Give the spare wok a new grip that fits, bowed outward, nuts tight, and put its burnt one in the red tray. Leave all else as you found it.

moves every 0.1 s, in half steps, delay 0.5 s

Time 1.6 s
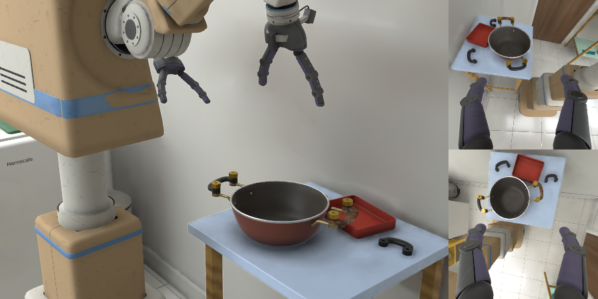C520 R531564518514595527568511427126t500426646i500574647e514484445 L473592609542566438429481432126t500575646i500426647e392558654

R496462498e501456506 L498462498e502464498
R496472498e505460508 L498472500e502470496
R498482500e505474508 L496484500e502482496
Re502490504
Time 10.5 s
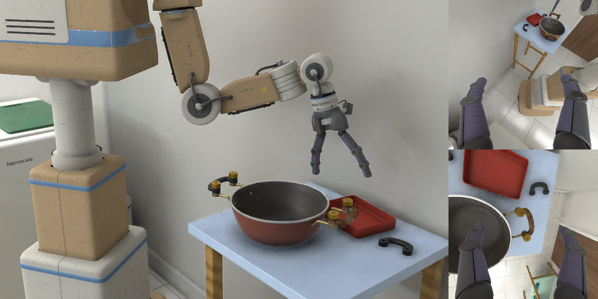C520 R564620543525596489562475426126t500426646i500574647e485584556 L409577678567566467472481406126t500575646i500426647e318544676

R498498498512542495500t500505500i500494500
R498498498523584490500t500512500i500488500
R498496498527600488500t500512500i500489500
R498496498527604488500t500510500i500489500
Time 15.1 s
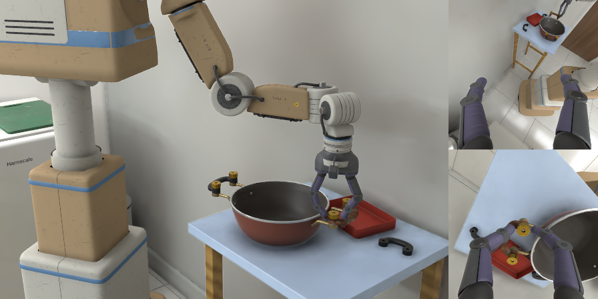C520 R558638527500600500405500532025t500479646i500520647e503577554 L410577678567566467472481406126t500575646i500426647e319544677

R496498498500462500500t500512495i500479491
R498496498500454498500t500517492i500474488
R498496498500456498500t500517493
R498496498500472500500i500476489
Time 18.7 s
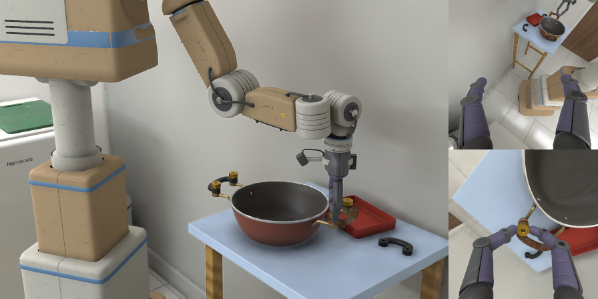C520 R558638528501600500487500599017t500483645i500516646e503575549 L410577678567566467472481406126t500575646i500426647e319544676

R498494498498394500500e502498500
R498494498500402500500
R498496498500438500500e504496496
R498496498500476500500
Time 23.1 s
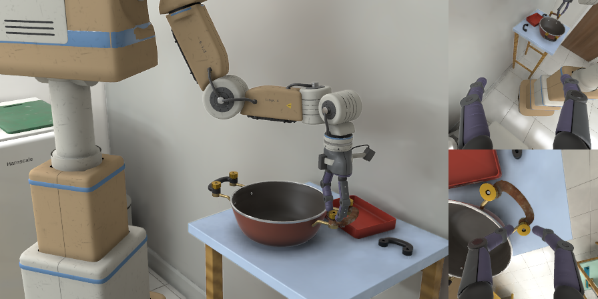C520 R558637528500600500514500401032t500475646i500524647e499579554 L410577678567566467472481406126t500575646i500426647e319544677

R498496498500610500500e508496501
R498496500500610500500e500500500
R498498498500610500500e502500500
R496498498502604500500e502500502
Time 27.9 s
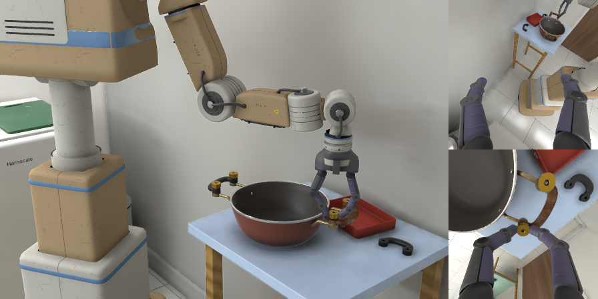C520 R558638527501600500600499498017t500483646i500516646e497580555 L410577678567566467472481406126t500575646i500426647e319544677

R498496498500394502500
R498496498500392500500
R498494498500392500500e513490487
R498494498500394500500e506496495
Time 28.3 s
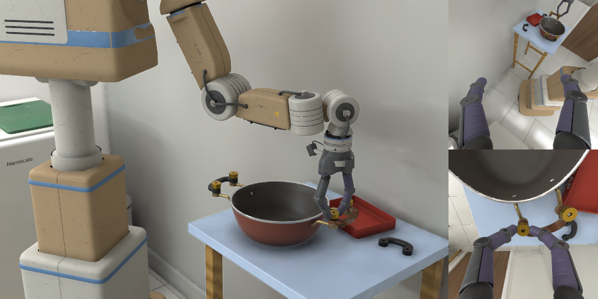C520 R558637527501600500571500570017t500483646i500516646e500578553 L410577678567566467472481406126t500575646i500426647e319544677

R498496498500392500500e504498500
R498496500500394500500e502500502
R498496500500392500500e502498502
R498494498500394500500e500498500
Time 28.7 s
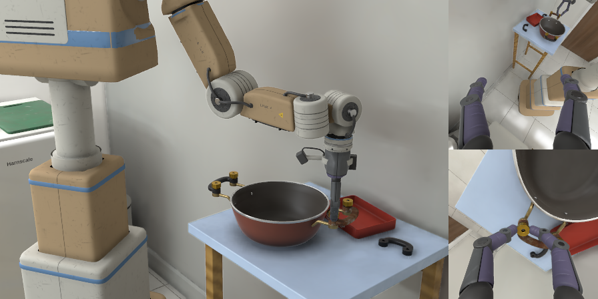C520 R558637527501600500500500600017t500483646i500516646e503576549 L410577678567566467472481406126t500575646i500426647e319544677

R496494498500392500500e502498500
R496496498500400500500
R498496498500436500500
hold
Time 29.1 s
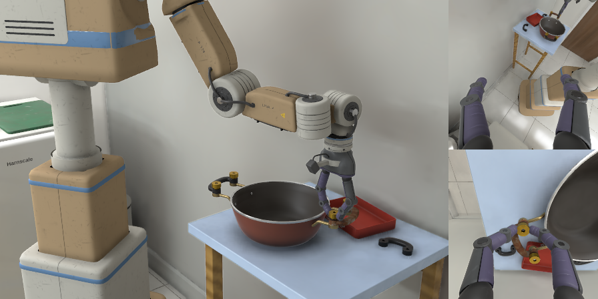C520 R558637527500600500428500569017t500483646i500516646e504575549 L410577678567566467472481406126t500575646i500426647e319544677

hold
hold
Rt500509497i500486495
Rt500501500i500499500
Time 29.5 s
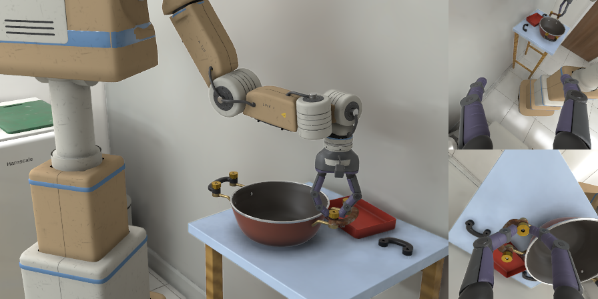C520 R558637527500600500400500509017t500483646i500516646e504575548 L410577678567566467472481406126t500575646i500426647e319544676

R498496500500502500500t500498500i500502500
R498496500500510500500t500496500i500504500
R498496498500548500500t500494499i500506499
R496498498500588500500t500495500
R496498500500604500500
R498496500500608498500i500501500
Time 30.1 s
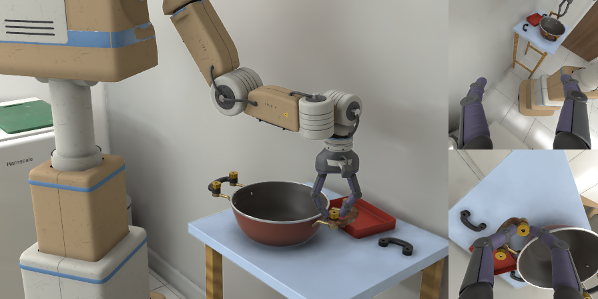C520 R558637527500600500400500499020t500481646i500518647e505574547 L410577678567566467472481406126t500575646i500426647e319544676

R498496498500608498500
R498498498500608500500
R498498498500610500500
R498498500500608500500
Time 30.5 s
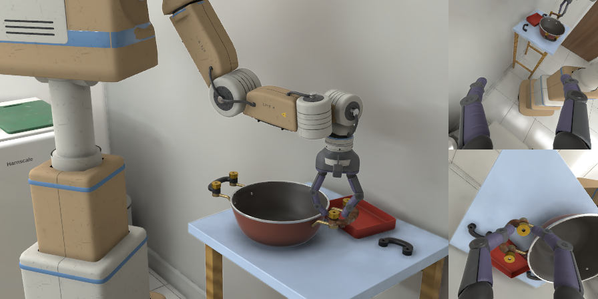C520 R558637527500600500410500543031t500476646i500523646e503576551 L410577678567566467472481406126t500575646i500426647e319544677

R498496500500610500500
R496496498500610500500
R498496498500608500500
R498498498500610500500
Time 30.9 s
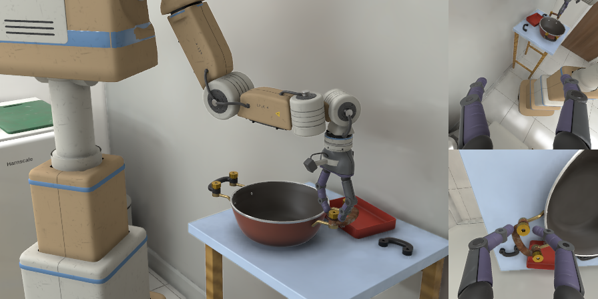C520 R558637527500600500469500595032t500475646i500524646e500578554 L410577678567566467472481406126t500575646i500426647e319544677

R498498498500612500500
R498498498500608500500
R498496498500610500500
R498496498500610500500
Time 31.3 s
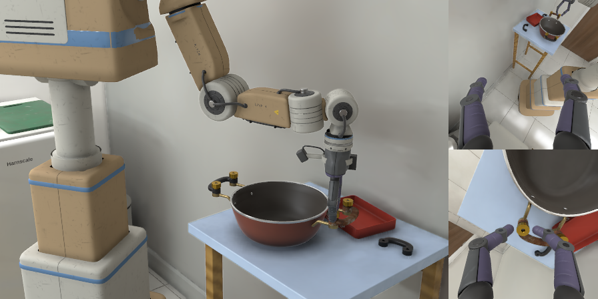C520 R558637527500600500548500588032t500475646i500524646e497580555 L410577678567566467472481406126t500575646i500426647e319544677

R498498498500610500500
R498498498500608500500
R498496500500610500500
R498496500500610500500
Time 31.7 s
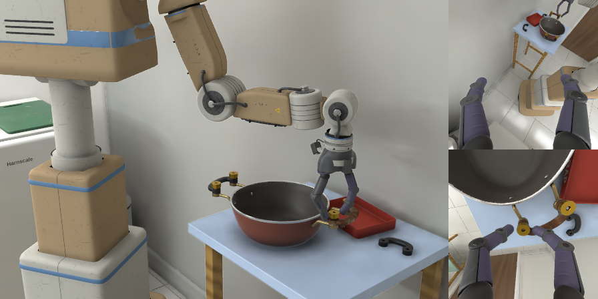C520 R558637527500600500597500524032t500475646i500524646e497580555 L410577678567566467472481406126t500575646i500426647e319544677

R498498498500610500500
R498498498500610500500
R498496498500610500500
R498496498500610500500
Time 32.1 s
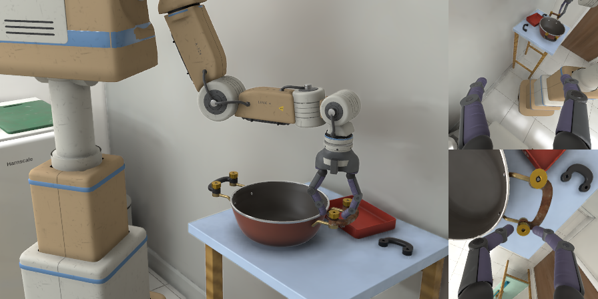C520 R558637527500600500583500445032t500475646i500524646e497580555 L410577678567566467472481406126t500575646i500426647e319544677

R498496498500612500500
R498496500500610500500
R498498500500608500500
R498498498500606500500
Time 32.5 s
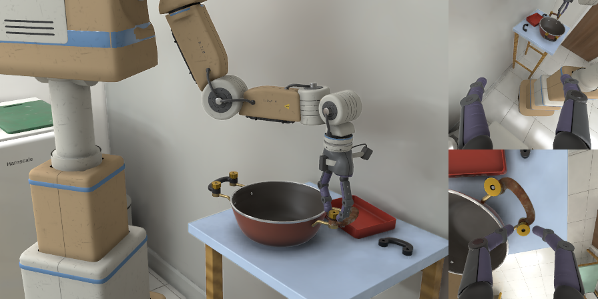C520 R558637527501600500526500404032t500475646i500524646e499579554 L410577678567566467472481406126t500575646i500426647e319544676

R498498498500610502500e516492501
R498496498500610502500e504498498
R496496498500610500500e498500498
R496496500500608500500e500500500
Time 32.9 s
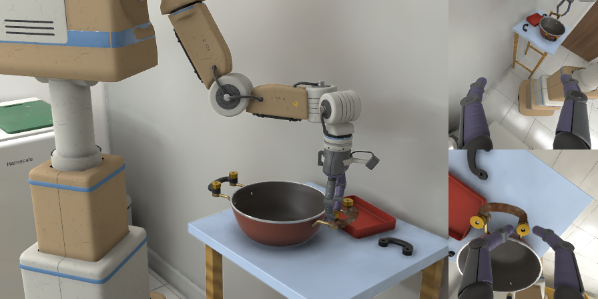C520 R558637527501600500446500416032t500475646i500524646e503577553 L410577678567566467472481406126t500575646i500426647e319544676

R498498500502582500500e500500502
R498498498500554500500
R498498498500532500500
R498496498500516500500
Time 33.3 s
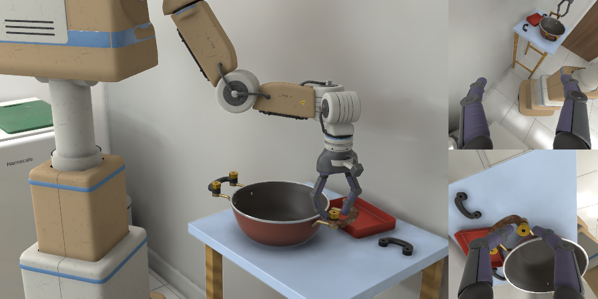C520 R558637527500600500400500491032t500475646i500524646e505575553 L410577678567566467472481406126t500575646i500426647e318544676

R498496498500508500500
R498496498
hold
hold
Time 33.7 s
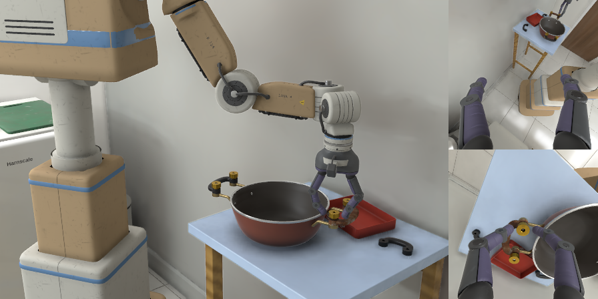C520 R558637527500600500410500543032t500475646i500524646e506575554 L410577678567566467472481406126t500575646i500426647e319544676

hold
Rt500505500i500496500
R498498500
Rt500505500i500496500
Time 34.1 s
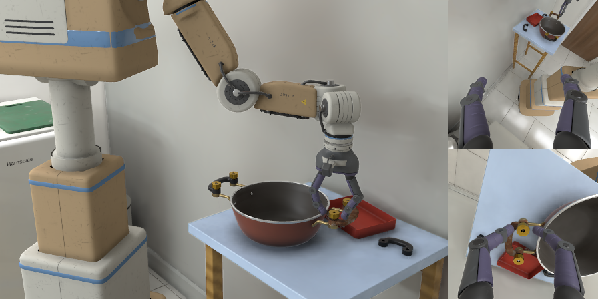C520 R558637527500600500412500548032t500475646i500524646e507575554 L410577678567566467472481406126t500575646i500426647e319544676

R498498500502498498500t500505500i500496500
Rt500505500i500496500
R498496498500492500500t500500499i500496501
R498496498500456500500t500504499i500496499
R498498498500416500500t500511496i500487495
R498498498500396500500t500517493i500478489
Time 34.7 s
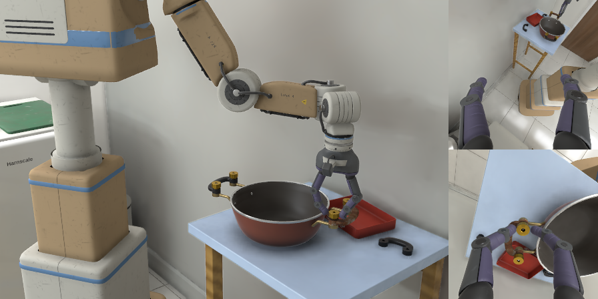C520 R558637527500600500412500548023t500480646i500520646e506575554 L410577678567566467472481406126t500575646i500426647e319544676

R498496498500394498500t500518492i500475488
R498496498500394498500
R498496498500396498500
R498496498500394498500
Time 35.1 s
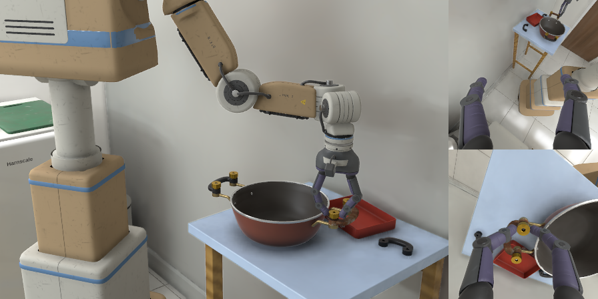C520 R559637527500600500404500527020t500482646i500518647e504576553 L410577678567566467472481406126t500575646i500426647e319544676

R498496498500396498500
R498496498500394500500
R498496498500396500500
R498496498500396498500
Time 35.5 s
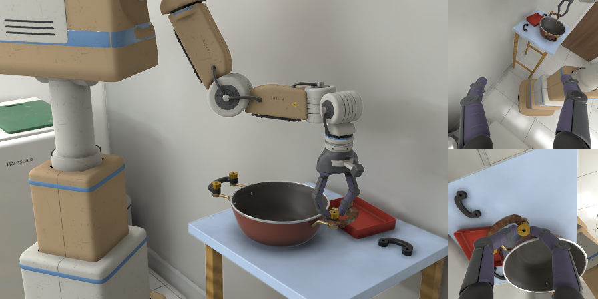C520 R558637527500600500413500450017t500483646i500517646e500578554 L410577678567566467472481406126t500575646i500426647e319544676

R498496498500396498500
R498496498500392500500
R498496498500394500500
R498496500502394500500
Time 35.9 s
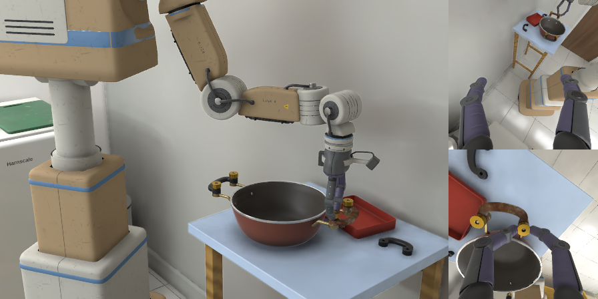C520 R558637527500600500475500403017t500483646i500517646e498579554 L410577678567566467472481406126t500575646i500426647e319544676

R498496500502396500500
R498496498500394500500
R498496498500396500500
R498496498500396500500
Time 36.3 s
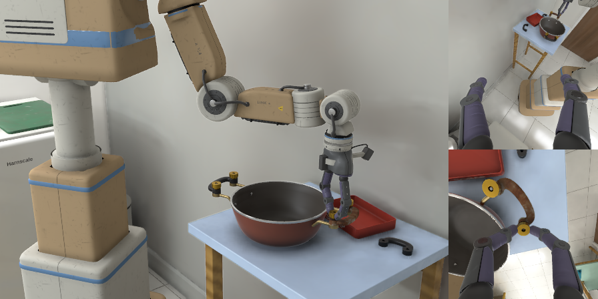C520 R558637527500600499551499414017t500483646i500517646e496580555 L410577678567566467472481406126t500575646i500426647e319544677

R496496498500396500500
R496496500500394500500
R498496500500392500500e517492492
R498496500500394500500
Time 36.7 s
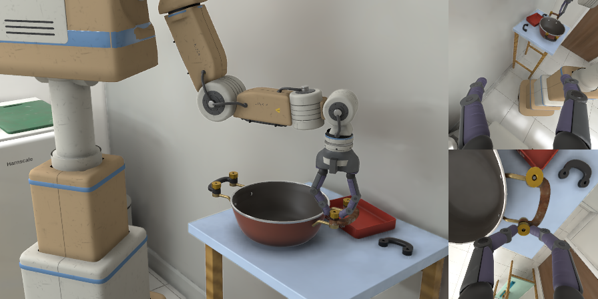C520 R559637527500600500597500476017t500483646i500517646e497580555 L410577678567566467472481406126t500575646i500426647e319544676

R498496498500396500500
R498494498500394500500
R498496498500392500500
R498496498500394500500
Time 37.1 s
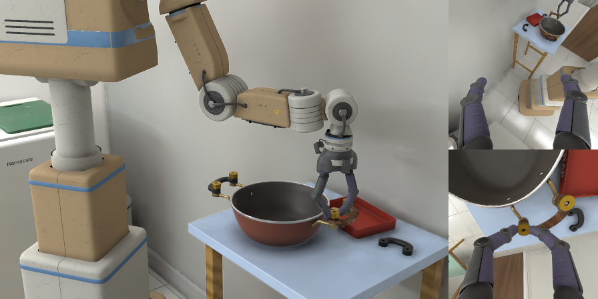C520 R558637527500600500586500552017t500483646i500517646e499579554 L410577678567566467472481406126t500575646i500426647e319544676

R496494498500396502500
R498496498500396502500e508494495
R498496498500394500500e500500502
R496496500500394500500e498500504
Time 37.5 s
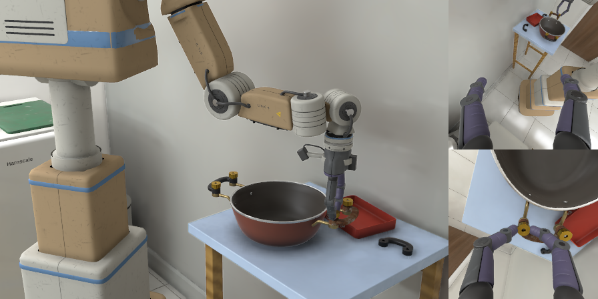C520 R559637527501600499523500597017t500483646i500517646e502577551 L410577678567566467472481406126t500575646i500426647e319544677

R498496500500394500500e500500502
R498496500500392500500e500500502
R498496498500400500500
R498492498500436500500e506498501
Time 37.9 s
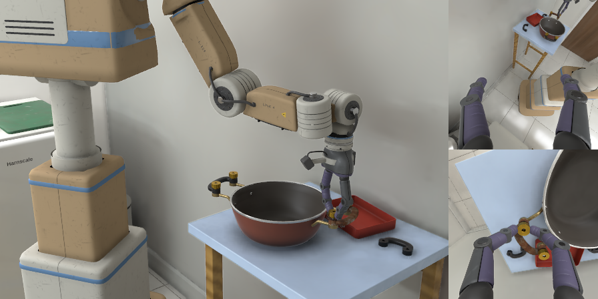C520 R559637527500600500448500585017t500483646i500517646e504575549 L410577678567566467472481406126t500575646i500426647e319544677

R498486498e503502514
R498480500e506502522
R498472498t500517493i500475488e510500525
R498466498e513500531
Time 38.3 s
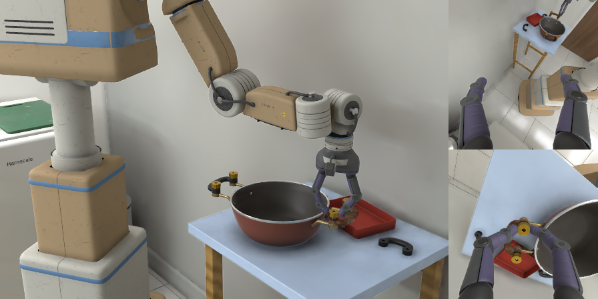C520 R558637528500600500403500524017t500483646i500517646e504575549 L410577678567566467472481406126t500575646i500426647e319544677

R498464498500500500500e513498531
R496476500
hold
hold
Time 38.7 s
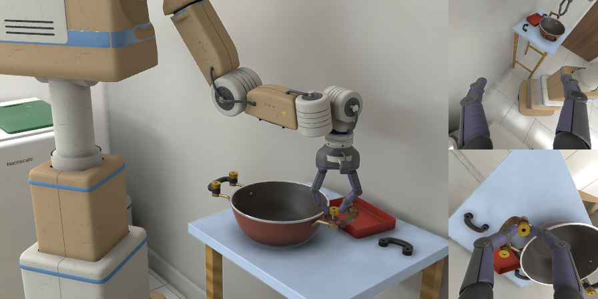C520 R559634527500600500400500505017t500483646i500517646e506575553 L410577678567566467472481406126t500575646i500426647e319544677

hold
R487498511500508500500
R472500526500518500500
R461500541500528500500
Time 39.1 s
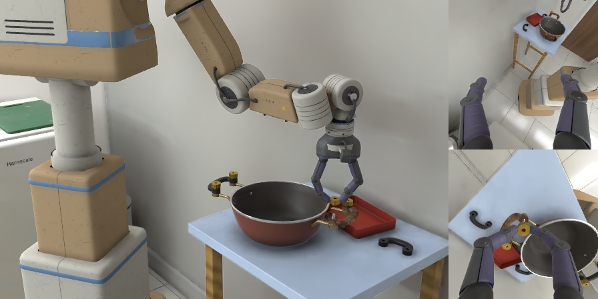C520 R558629528500600500400500505017t500483646i500517646e507575557 L410577679567566467472481406126t500575646i500426647e319544676

R452502550500536500500
R450506552500538500500e449522563
R450510550500538500500
R458518544502538500500
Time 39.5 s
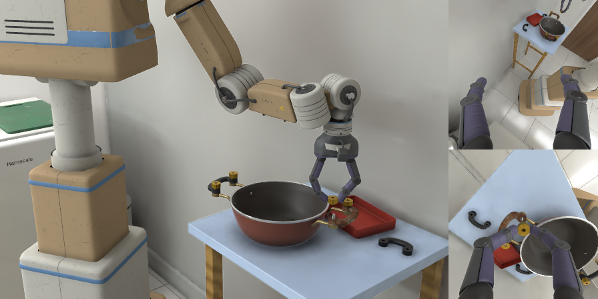C520 R556629530500600500401500511017t500483646i500517646e506576562 L410577678567566467472481406126t500575646i500426647e319544676

R465528537502538500500
R472542528500538500500
R480550520500538500500
R483562514502538500500
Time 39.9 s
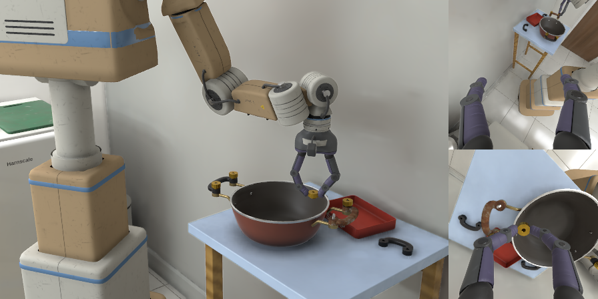C520 R546631541500600499407501538017t500483646i500517646e496581575 L410577679567566467472481406126t500575646i500426647e319544677

R489568509502538500500
R491568507502536500500
R492560505502532500500
R496546502500524498500
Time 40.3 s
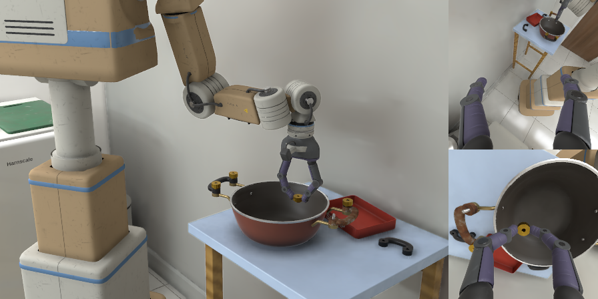C520 R540640548500600499422501563017t500483646i500517646e484584574 L410577679567566467472481406126t500575646i500426647e319544677

R498530500500514498500
R498522500
R498518498
R500510498
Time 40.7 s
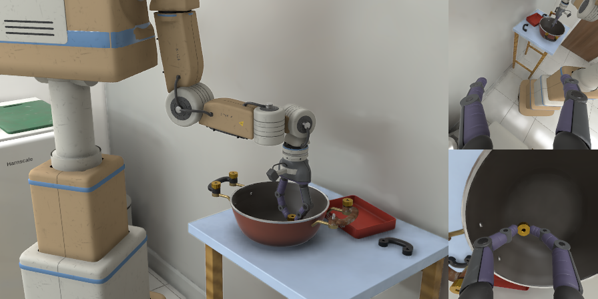C520 R538654551499600500441500581017t500483646i500517646e477585561 L409577678567566467472481406126t500575646i500426647e319544677

hold
hold
hold
Rt500512495i500480491
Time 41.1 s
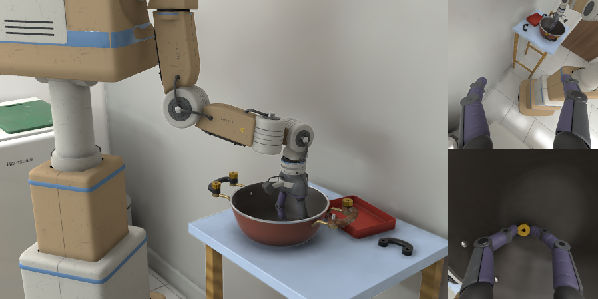C520 R538661551500600500447500585017t500483646i500517646e476585556 L410577679567566467472481406126t500575646i500426647e319544677

R498496498t500504499i500493498
Rt500499500i500501500
Rt500497500i500503500
R498498498500502500500t500496500i500505500
Rt500491500i500509500
Ri500507500
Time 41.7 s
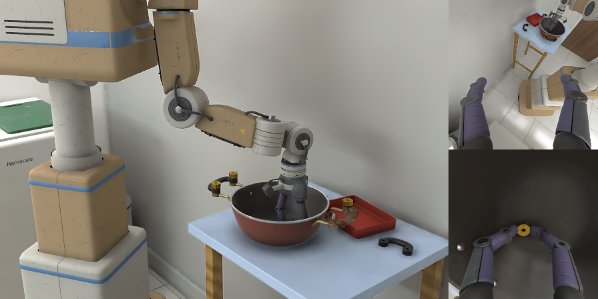C520 R538661551500600500446500584018t500483646i500517646e476585556 L410577679567566467472481406126t500575646i500426647e319544677

Ri500504500
Rt500499500
hold
hold
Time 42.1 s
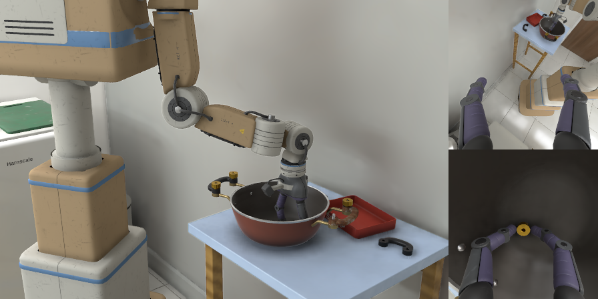C520 R538661551500600500447500585029t500477646i500523646e476585556 L410577679567566467472481406126t500575646i500426647e319544677

hold
R500494498
R500476500
R500460500500506500500
R498470498500546500500
R498488498500588500500
R498498498500608500500
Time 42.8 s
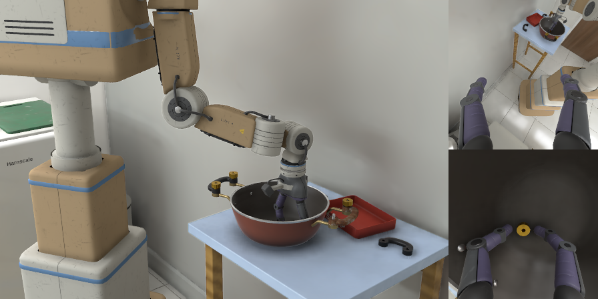C520 R538661551500600500447500585037t500473646i500527646e476585556 L410577678567566467472481406126t500575646i500426647e319544677

R500498498500610500500
R500498498500610500500
R498498500500610500500
R498498500500612500500
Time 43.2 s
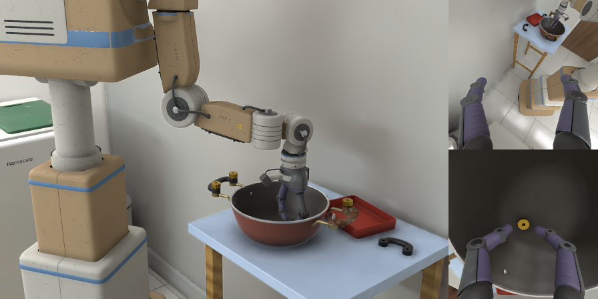C520 R538656551500600500478500598037t500473646i500527646e475586562 L410577679567566467472481406126t500575646i500426647e319544677

R500498498500610500500
R500498498500608500500
R500498498500610500500
R498496498498612500500
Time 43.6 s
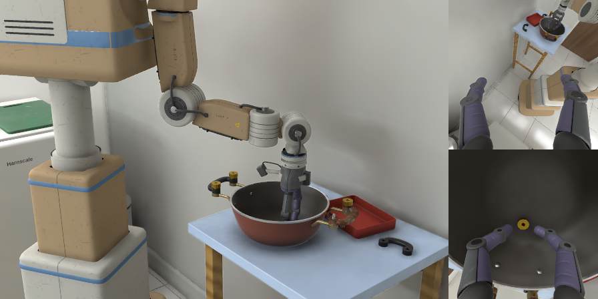C520 R538656551500600500557500582037t500473646i500527646e473586565 L410577678567566467472481406126t500575646i500426647e319544677

R498496498498610500500
R500498498500610500500
R500498498500612500500
R500498498500610500500
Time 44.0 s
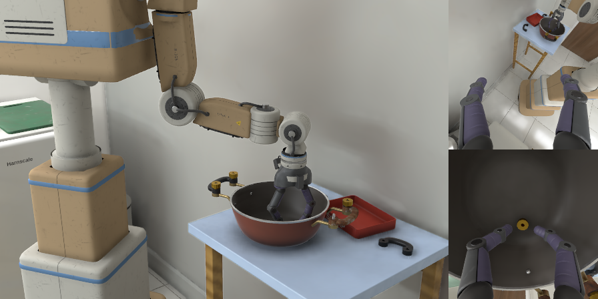C520 R538656551500600501599500513037t500473646i500527646e473586567 L409577679567566467472481406126t500575646i500426647e319544677

R498498498500608500500
R498498498500612500500
R500498498500610500500
R500498498500610502500e538492519
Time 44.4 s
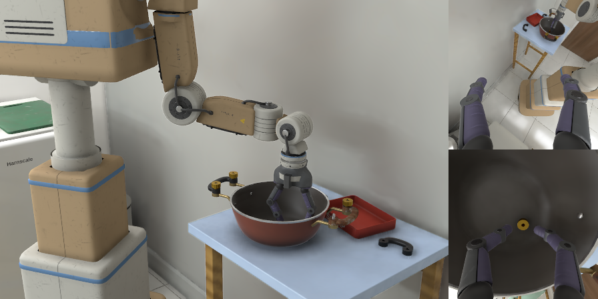C520 R538655551500600500576500435037t500473646i500527646e475586569 L409577679567566467472481406126t500575646i500426647e319544677

R498498498500610502500
R500498498498608502500
R500498498498610500500
R498498500500610500500
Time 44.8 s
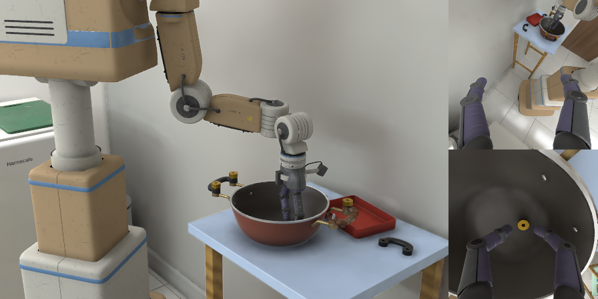C520 R538655551501600501504501400037t500473646i500527646e480585572 L409577679567566467472481406126t500575646i500426647e319544676

R500494498500604502500e539484529
R506476495500572500500e508502477
R515456491500538498500e460524403
R514442495500524500500e453518349
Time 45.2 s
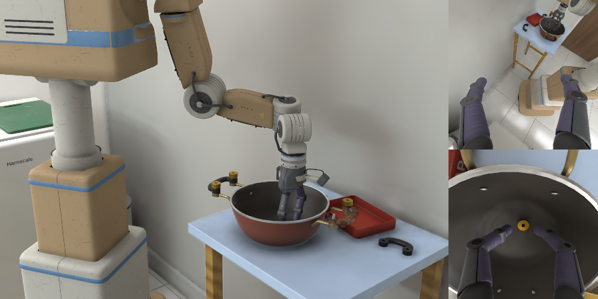C520 R538655551501600500430501429037t500473646i500527646e488583578 L410577679567566467472481406126t500575646i500426647e318544676

R506430499502526504500e478496343
R516428499504530504500e508480387
R534434495504530502500e529478435
R553446489502532502500e544482478
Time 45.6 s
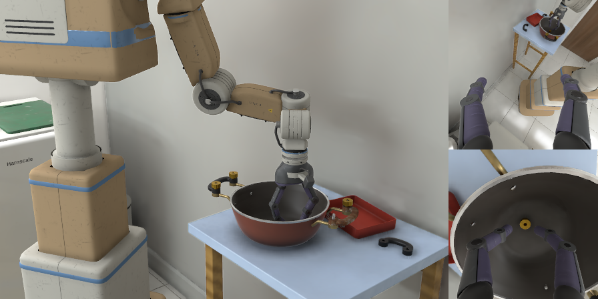C520 R540652550502600500403502475037t500473646i500527646e492582579 L410577679567566467472481406126t500575646i500426647e318544676

R565460484502534502500e553486509
R575472482502532500500e563484533
R581484481500530498500
R571492484500526498500
